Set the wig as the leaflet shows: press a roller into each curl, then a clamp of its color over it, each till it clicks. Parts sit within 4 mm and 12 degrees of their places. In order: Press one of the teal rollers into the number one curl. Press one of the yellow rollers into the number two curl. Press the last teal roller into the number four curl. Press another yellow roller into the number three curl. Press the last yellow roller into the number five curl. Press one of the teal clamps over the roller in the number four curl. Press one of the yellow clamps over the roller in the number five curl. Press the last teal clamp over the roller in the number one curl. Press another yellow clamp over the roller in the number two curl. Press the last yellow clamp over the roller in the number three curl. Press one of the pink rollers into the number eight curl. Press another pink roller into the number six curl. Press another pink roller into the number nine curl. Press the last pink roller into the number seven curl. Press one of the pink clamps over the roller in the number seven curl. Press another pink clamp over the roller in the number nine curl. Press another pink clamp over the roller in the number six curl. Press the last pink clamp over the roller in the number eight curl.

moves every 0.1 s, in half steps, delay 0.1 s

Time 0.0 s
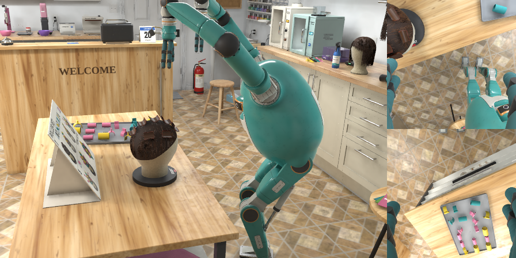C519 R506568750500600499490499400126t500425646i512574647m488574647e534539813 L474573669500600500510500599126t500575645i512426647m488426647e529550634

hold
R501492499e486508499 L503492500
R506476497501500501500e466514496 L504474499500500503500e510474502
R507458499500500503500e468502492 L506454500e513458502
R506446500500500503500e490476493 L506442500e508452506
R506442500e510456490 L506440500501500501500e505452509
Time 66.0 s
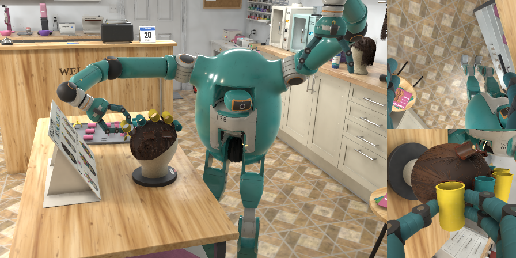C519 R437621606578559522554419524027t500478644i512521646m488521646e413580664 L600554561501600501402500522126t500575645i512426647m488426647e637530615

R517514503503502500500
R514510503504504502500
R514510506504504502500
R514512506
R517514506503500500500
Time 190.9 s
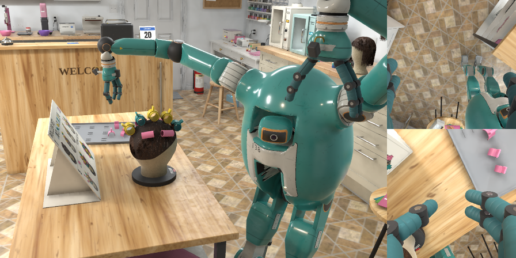C519 R412619685504600507532492594034t500474645i512525647m488525647e483566687 L568554460501600500426500568126t500575645i512426647m488426647e628530488

R518552593493510504500
R521556587494510505500
R525560586496510504500
R528562583497508503500e523530522
R531564578497508503500e519536521
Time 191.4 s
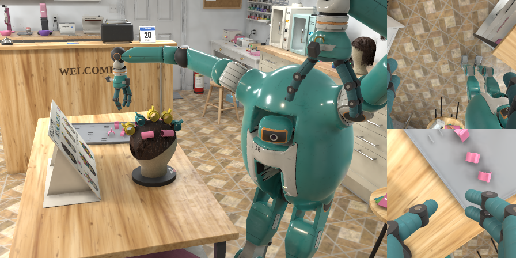C519 R418635709501600502541498591034t500474645i512525647m488525647e490573694 L568554460501600500426500568126t500575645i512426647m488426647e628530488

R532566573497508503500e522536518
R534566566499506501500e521536514
R529562552499504501500e514536509
R524556541500504500500
R514544527
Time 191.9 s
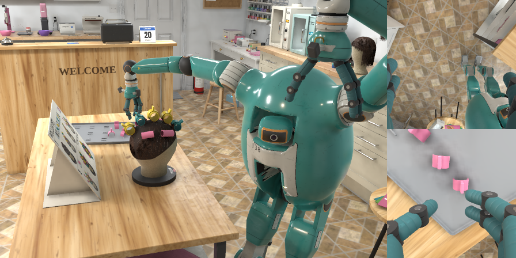C519 R426652725500600500546500589034t500474645i512525647m488525647e494583697 L568554460501600500426500568126t500575645i512426647m488426647e628530488

R509532516
R504518507
hold
hold
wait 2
R500510500500502503500t500504500i500496500m500496500
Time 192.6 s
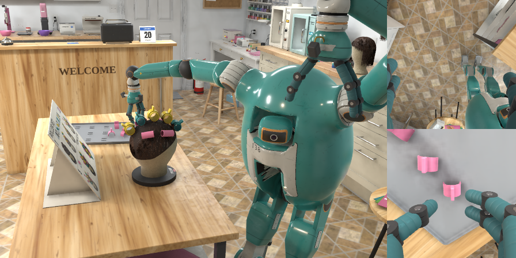C519 R427657727501600500547500588034t500474645i512525647m488525647e494585697 L568554460501600500426500568126t500575645i512426647m488426647e628530488

R501522499500504503500t500505500i500495500m500495500
R503528500500504500500t500505500i500495500m500495500
R501530499500504500500t500505500i500495500m500495500
R500528500t500505500i500495500m500495500
R500524500t500505500i500495500m500495500
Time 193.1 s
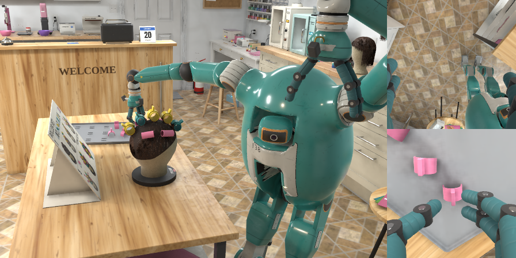C519 R427663727500600500550500587022t500480645i512519647m488518647e494590697 L568554460501600500426500568126t500575645i512426647m488426647e627530488

R500518500t500505500i500495500m500495500
R501514499t500505500i500495500m500495500
R500508500t500505500i500495500m500495500
R500502500t500505500i500495500m500495500
Rt500505500i500494500m500495500
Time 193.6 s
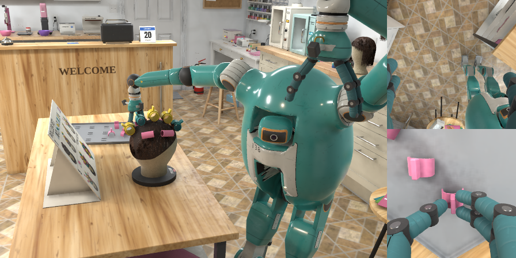C519 R427667727499600500550500587007t500488645i512512647m488511647e494593696 L568554460501600500426500568126t500575645i512426647m488426647e627530488

Rt500505500i500494500m500495500
R500498500t500502499i500498499m500498499
R500484500t500506497i500496498m500496498
R499466499t500510495i500493496m500493496
R499446496t500511495i500491496m500492496
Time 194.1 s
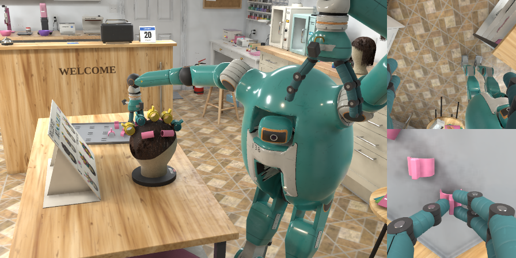C519 R427664727499600500550500587002t500490646i512509647m488509647e495591697 L568554460501600500426500568126t500575645i512426647m488426647e627530488

R499432487501500499500t500511495i500491496m500492497
R502436458506496497500e527468521
R504448425509494495500e529476520
R504462407512492492500e514468509
R501472398512488492500e496448498
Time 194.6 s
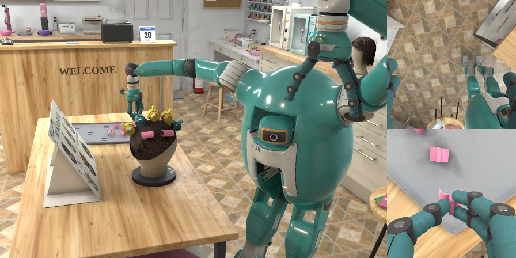C519 R428649716502600505547494588001t500491645i512509647m488508647e500582701 L568554460501600500426500568126t500575645i512426647m488426647e627530488

R501476392512488492500e481434488
R501476392510486490500e470442479
R498474395510484490500e461462473
R494470396510484490500e459476470
R493466398510484490500e456478464
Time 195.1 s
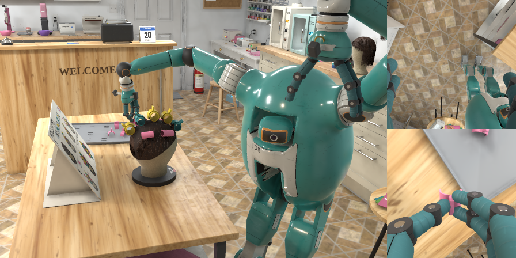C519 R428641688508598518534481592001t500491645i512509647m488508647e493570696 L568554460501600500426500568126t500575645i512426647m488426647e628530488

R493462398509482489500e452476457
R491460399509480489500
R488454399509480492500
R490456403509478492500
R488454402509476492500
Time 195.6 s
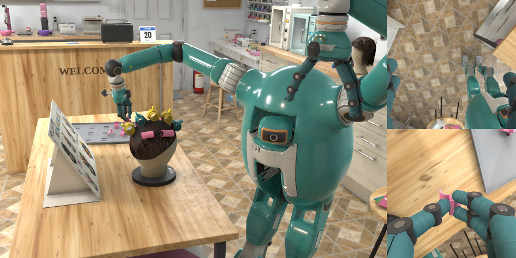C519 R426630661512595529515470594001t500491645i512509647m488508647e480563682 L568554460501600500426500568126t500575645i512426647m488426647e627530488

R488452402509476492500
R487450403509476492500
R490450406509476492500
R492450406510476493500e468470415
R494450405512474495500e474466410
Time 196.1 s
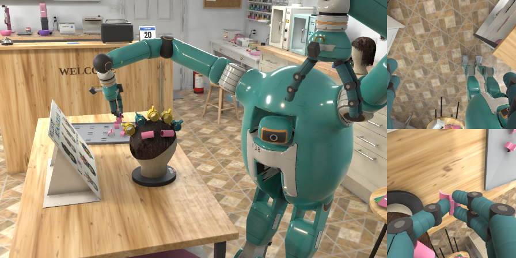C519 R423617635511591540491461592001t500491645i512509647m488508647e469555661 L568554460501600500426500568126t500575645i512426647m488426647e627530488

R497450405511474498500e481464409
R502452402514476498500e487468406
R511454403516476499500e491472405
R522464400520478501500
R534472401524482502500
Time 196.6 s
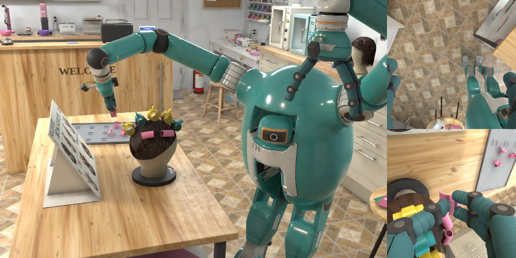C519 R424604609502585553469450581001t500491645i512509647m488508647e465547636 L568554460501600500426500568126t500575645i512426647m488426647e627530488

R548486404527488502500
R560502412530496505500e519486388
R570518422531502507500e531482384
R575526431531508507500e539490383
R579538441531512507500e541506386
